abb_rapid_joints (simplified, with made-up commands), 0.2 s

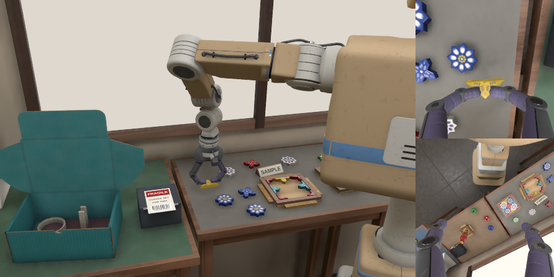R joints 156 -15 -129 67 -73 80 69, 343 -52 512, 0 0 -100, 0 100 0, 126, tips 0 -74 146, 0 74 147. L joints 62 99 -108 106 -44 -7 40, 140 571 45, 0 0 -100, -60 80 0, 12, tips 0 15 130, 0 -14 130. Torso joints 592. Base. Camera -889 173 732, 84 33 -43, 37 -93 1
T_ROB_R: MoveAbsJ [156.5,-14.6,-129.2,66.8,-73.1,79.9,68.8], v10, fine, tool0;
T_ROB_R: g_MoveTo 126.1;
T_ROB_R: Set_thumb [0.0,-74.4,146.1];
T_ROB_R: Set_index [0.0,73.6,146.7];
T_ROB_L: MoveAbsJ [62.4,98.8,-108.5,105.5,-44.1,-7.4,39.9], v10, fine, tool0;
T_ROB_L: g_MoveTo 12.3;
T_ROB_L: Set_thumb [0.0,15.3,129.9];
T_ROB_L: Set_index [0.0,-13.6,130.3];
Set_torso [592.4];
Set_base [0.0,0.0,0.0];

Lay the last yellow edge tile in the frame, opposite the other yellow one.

T_ROB_L: MoveAbsJ [62.5,95.1,-106.1,114.6,-48.2,-14.7,50.1], v300, fine, tool0;
T_ROB_L: g_MoveTo 0.0;
T_ROB_L: Set_thumb [0.0,11.0,127.8];
T_ROB_L: Set_index [0.0,-6.6,127.3];
Set_base [0.1,0.1,0.0];
